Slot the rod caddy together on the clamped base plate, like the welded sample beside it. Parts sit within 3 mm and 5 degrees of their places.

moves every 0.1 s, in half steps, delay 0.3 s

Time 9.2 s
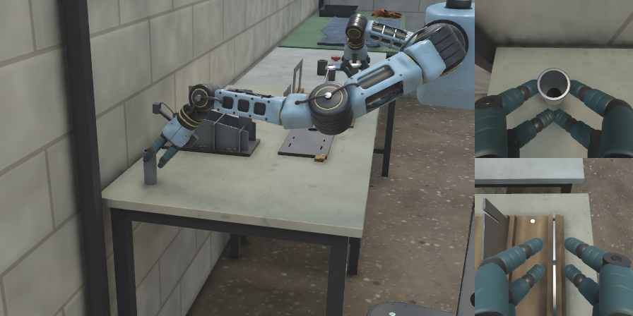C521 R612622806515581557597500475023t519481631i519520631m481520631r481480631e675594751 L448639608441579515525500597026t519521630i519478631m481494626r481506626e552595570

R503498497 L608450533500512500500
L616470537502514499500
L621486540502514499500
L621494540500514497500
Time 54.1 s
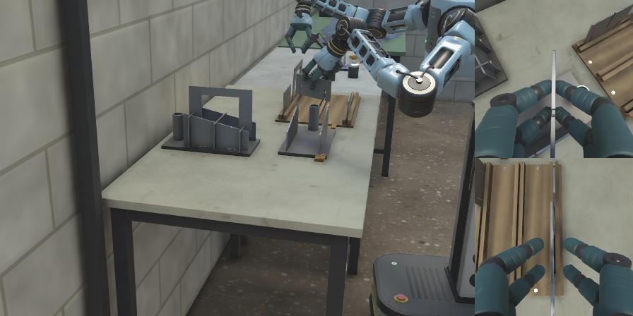C521 R559605820488588454403500525021t519481631i519519631m481519631r481481631e637583835 L557611702456580541569501572000t518506630i519493630m481493631r481507631e616598619

L476530395497456500500
L479550406497460500500
L487556433497468500500
L494550458498478501500
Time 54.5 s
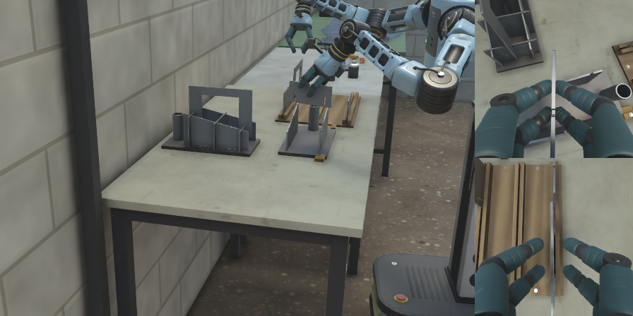C521 R559605820488588454403500525021t519481631i519519631m481519631r481481631e637583835 L551611682446580527546501589000t518506630i519493630m481493631r481507631e625593610

L499532483e507500496
hold
hold
hold
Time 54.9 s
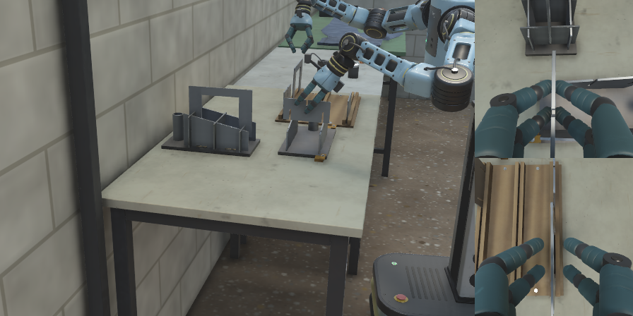C521 R559605820488588454403500525021t519481631i519519631m481519631r481481631e637583835 L548621668441580515527502596000t518506630i519493630m481493631r481507631e632591605

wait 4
Lm500536472r500465472
hold
hold
L504508502500500497500
L503520503500498497500
L501530502
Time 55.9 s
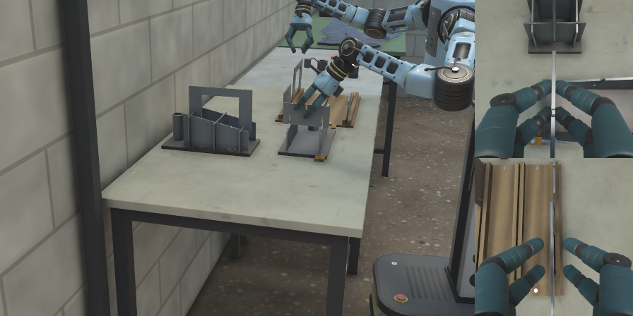C521 R559605820488588454403500525021t519481631i519519631m481519631r481481631e637583835 L548623668441580513525502597000t518506630i519493630m481493631r481507631e632591605

L501536502
L503538500
L503536500
L504530499
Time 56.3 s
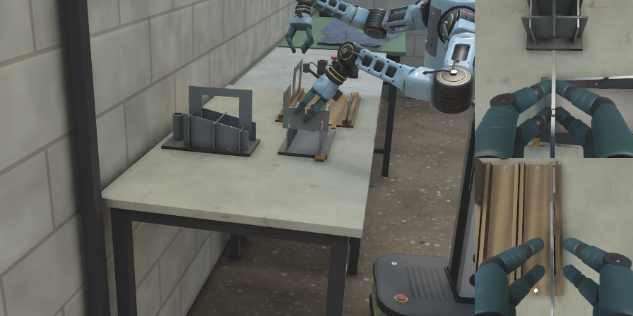C521 R559605820488588454403500525021t519481631i519519631m481519631r481481631e637583835 L547627668442580513524502597000t518506630i519493630m481493631r481507631e632592606

L503520500
L503514500
L503510500
L504506499t500479487m500536471
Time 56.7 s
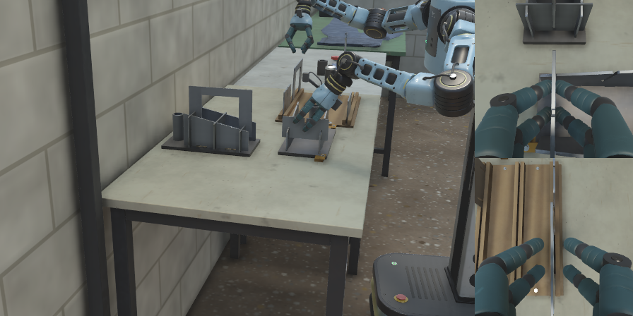C521 R559605820488588454403500525021t519481631i519519631m481519631r481481631e637583835 L547634668442580513524502597000t518506630i519493630m481493631r481506631e633594606

hold
hold
hold
L502516499
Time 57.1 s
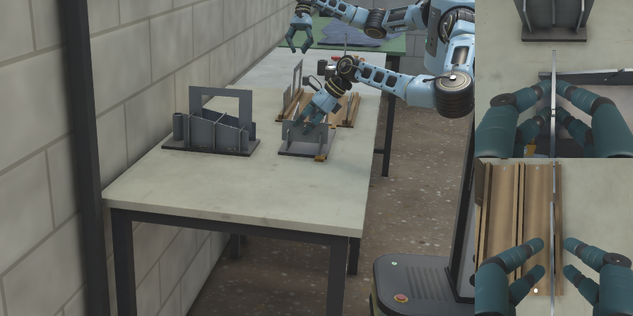C521 R559605820488588454403500525021t519481631i519519631m481519631r481481631e637583835 L547636668442580513524502597000t518506630i519493630m481493631r481507631e633595607

L502534499
L503538500
L504528499t500483491i500527482m500529480r500471481
Lt500494497i500510495m500511495r500489495
Lt500501500i500499500m500499500r500501500
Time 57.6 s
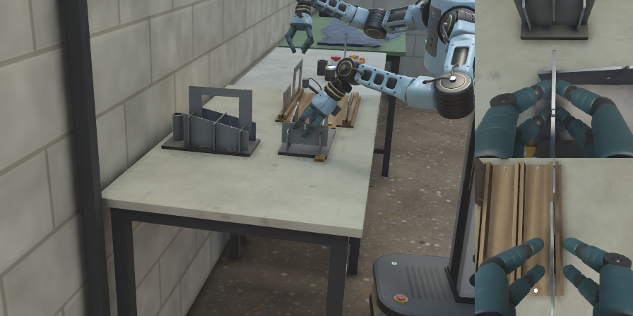C521 R559605820488588454403500525021t519481631i519519631m481519631r481481631e637583835 L547638668442580513524502597000t518507630i519493630m481493631r481507631e634596607

L503498500t500503500i500497500m500497500r500503500
Lt500505500i500495500m500495500r500505500
Lt500511500i500489499m500489499r500512499
Li500491500r500510500
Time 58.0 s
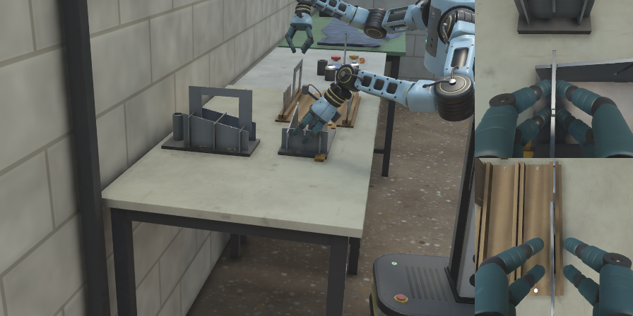C521 R559605820488588454403500525021t519481631i519519631m481519631r481481631e637583835 L547642668442580513524502597000t518508630i519492631m481492631r481508631e635598607

Lt500506501m500493500r500507500
Lm500498500
L502496499
L502470499
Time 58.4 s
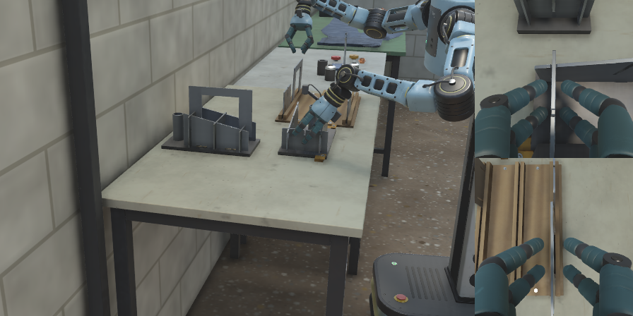C521 R559605820488588454403500525021t519481631i519519631m481519631r481481631e637583835 L547642668442580513524502597018t518517630i519483630m481483631r481517631e634598608

L503438500
L508408506501510502500
L515394519501522502500e484454484
L526396538500534500500
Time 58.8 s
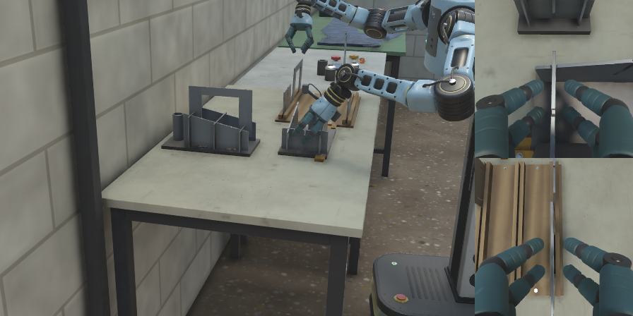C521 R559605820488588454403500525021t519481631i519519631m481519631r481481631e637583835 L547641668442580513524502597022t518519631i519481631m481481631r481519631e634597607

L537408560500540500500
L546430578500544500500
L551452587502546499500
L553474593502546499500
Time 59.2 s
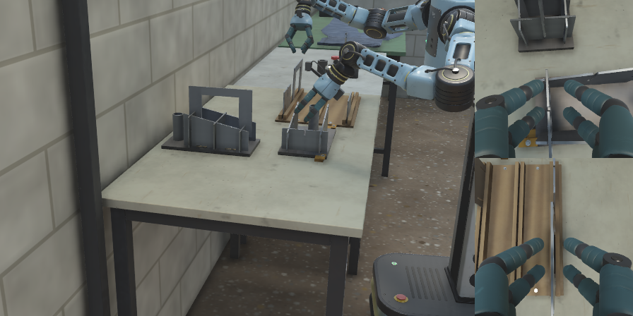C521 R559605820488588454403500525021t519481631i519519631m481519631r481481631e637583835 L550623672443580519535502594022t518519631i519481631m481481631r481519631e632590605

L553488593502546499500
L553494593503546500500
L554498590502546499500
L552498589502546499500
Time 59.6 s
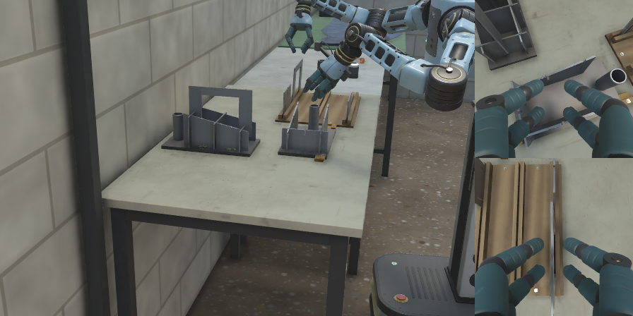C521 R559605820488588454403500525021t519481631i519519631m481519631r481481631e637583835 L558613687451580534559502581022t518519631i519481631m481481631r481519631e627592608

L552498589500546500500
L552498589503546500500
L551500587503546500500
L550500589502544499500
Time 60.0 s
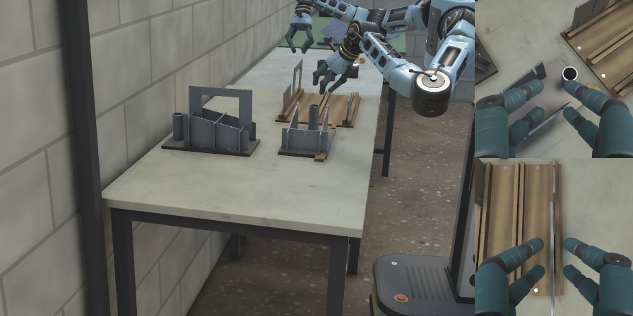C521 R559605820488588454403500525021t519481631i519519631m481519631r481481631e637583835 L568613704463580547579502561022t518519631i519481631m481481631r481519631e621598615

L551498590502544499500
L552498592502546499500
L553498593500546500500
L555500595500544500500
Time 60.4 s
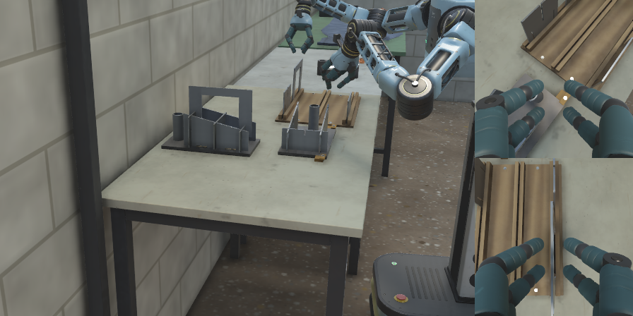C521 R559605820488588454403500525021t519481631i519519631m481519631r481481631e637583835 L577613720477580556593501536022t518519631i519481631m481481631r481519631e614602625

L556504596502544499500
L556518596502544499500
L552536592502544499500
L541548572503536500500
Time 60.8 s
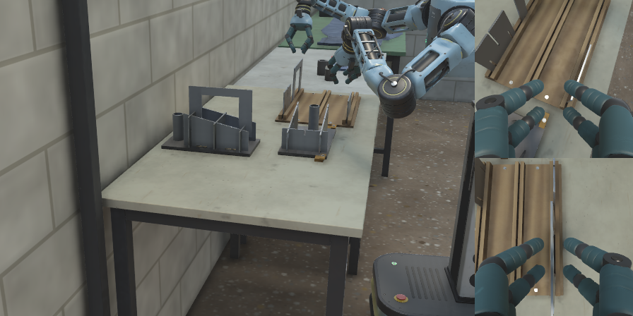C521 R559605820488588454403500525021t519481631i519519631m481519631r481481631e637583835 L587613738494580559600501508022t518519631i519481631m481481631r481519631e606605640

L528552547503528500500
L515536521
L507518505
hold
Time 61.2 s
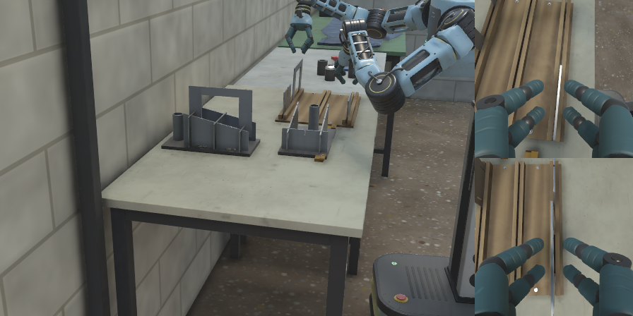C521 R559605820488588454403500525021t519481631i519519631m481519631r481481631e637583835 L597618755511580559598500482022t518519631i519481631m481481631r481519631e603607654

L500500497500500500500
hold
hold
hold
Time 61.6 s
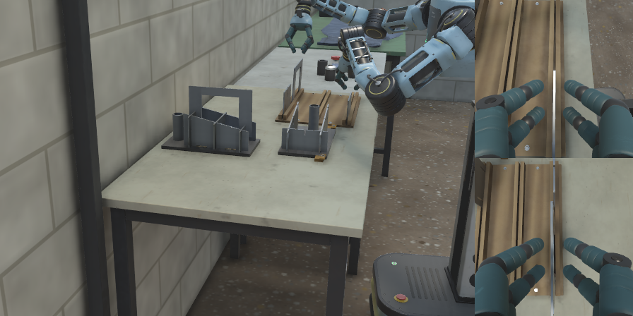C521 R559605820488588454403500525021t519481631i519519631m481519631r481481631e637583835 L599623758515580558597501475022t518519631i519481631m481481631r481519631e604609656

hold
hold
L502498496
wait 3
L502524496t500498499i500502499m500502499r500497499
L502548496t500492498i500510497m500511497r500489497
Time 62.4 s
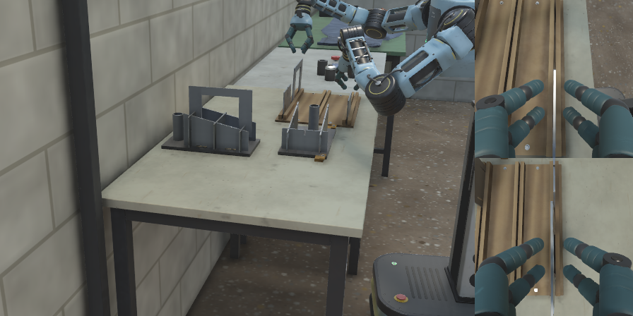C521 R559605820488588454403500525021t519481631i519519631m481519631r481481631e637583835 L599623757515580558597500475022t518519631i519481631m481481631r481519631e604608656

L502564496t500497499i500503499m500504499r500496499
L502564496t500492497i500511496m500512496r500488496
L502554496t500498501i500501502m500501502r500499502
L502540496r500499502
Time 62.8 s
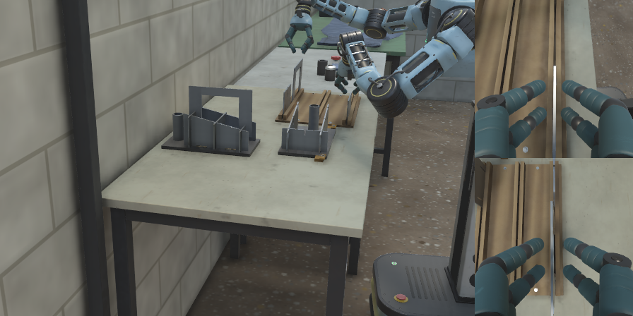C521 R559605820488588454403500525021t519481631i519519631m481519631r481481631e637583835 L599628757515580558597500475013t518515630i519485629m481486630r481514630e605610655

L503524497t500500502i500499503m500494502r500500502
L500512497500500500500t500497501i500502501m500496501r500497501
Lt500496500i500504500r500496500
Lt500495500i500505500r500495500
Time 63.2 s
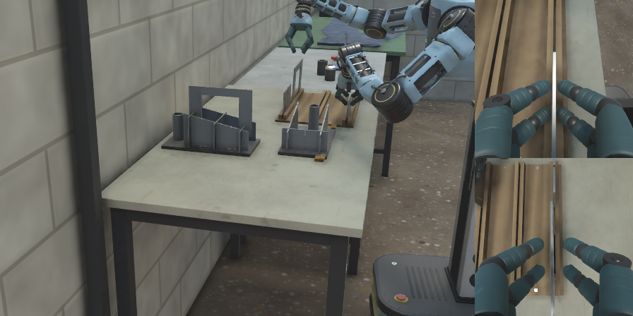C521 R559605820488588454403500525021t519481631i519519631m481519631r481481631e637583835 L599638757515580558597500475008t518512631i519488630m481489631r481511631e609613653

Lt500495500i500505500m500499500r500499500
Lt500494497i500510495m500510496r500490495
Lt500485492i500524486m500525488r500476486
Lt500477485i500535474m500535477r500465474
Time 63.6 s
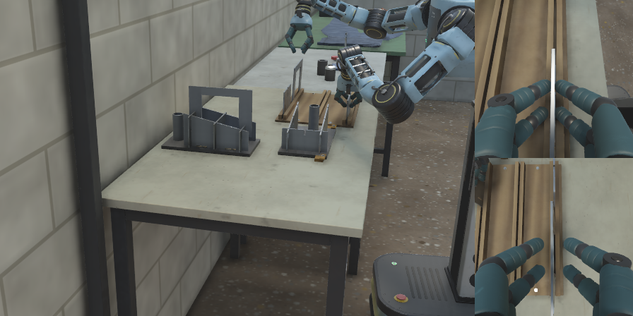C521 R559605820488588454403500525021t519481631i519519631m481519631r481481631e637583835 L599639757515580558597500475002t518508631i519490631m481486631r481508631e609613653

L502498499t500477485i500536473m500531479r500465474
L502492499
L503466497r500466474e486486501
L502434496501496502500
L497408490501484502500
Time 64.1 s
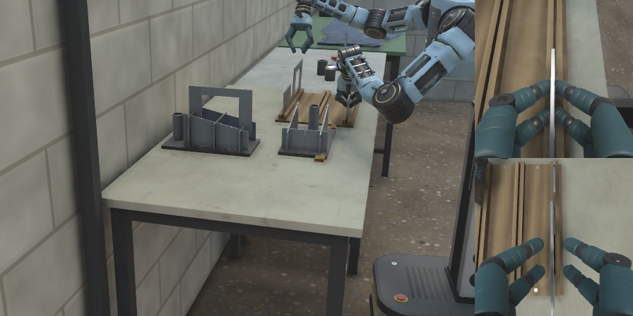C521 R559605820488588454403500525021t519481631i519519631m481519631r481481631e637583835 L599639757515580558597500475000t518505630i519492631m481492629r481506630e609613653

L492392481500472500500
L485396466500462500500
L478406454500458500500
L470424444500456500500
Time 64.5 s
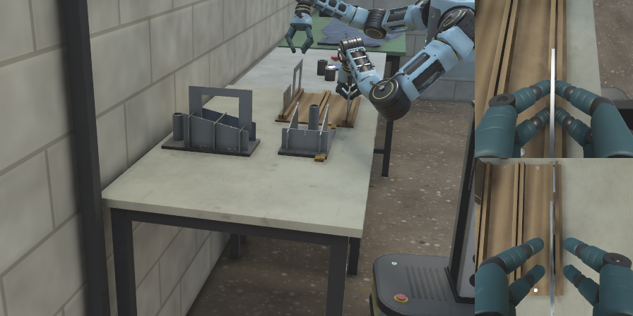C521 R559605820488588454403500525021t519481631i519519631m481519631r481481631e637583835 L598630756513580559598501478000t518505630i519492630m481492629r481506630e606610653

L464440437500456500500
L460458429500456500500
L457474426500456500500
L456486425498456501500
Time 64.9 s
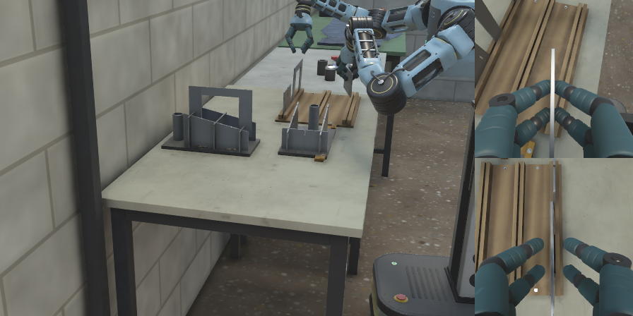C521 R559605820488588454403500525021t519481631i519519631m481519631r481481631e637583835 L594612749498580560600501503000t518505630i519492630m481492629r481506630e603606650

L455494423498456501500
L455498423498456501500
L456500425500454500500
L455498426498454501500
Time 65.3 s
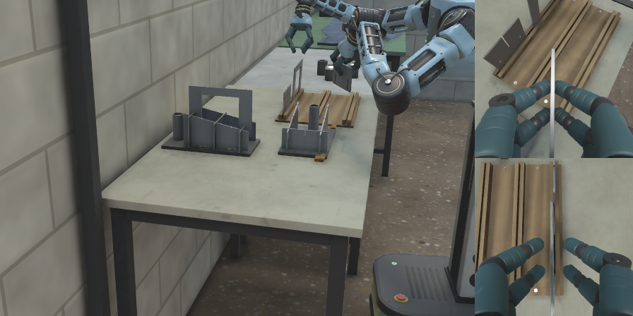C521 R559605820488588454403500525021t519481631i519519631m481519631r481481631e637583835 L586607737481580558595501530000t518505630i519492630m481492629r481506630e605604641

L455500426498456501500
L455498426498456501500
L455500423498456501500e519484461
L455498423498454501500
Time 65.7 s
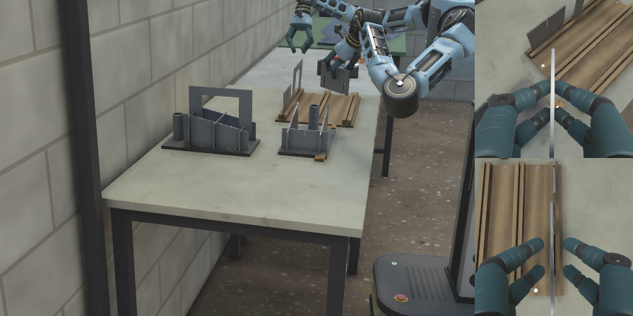C521 R559605820488588454403500525021t519481631i519519631m481519631r481481631e637583835 L577607724466580550583501555000t518505630i519492630m481492629r481506630e609603632

L454498422498456501500
L451498421500456500500
L450502420500456500500
L450514420498456501500
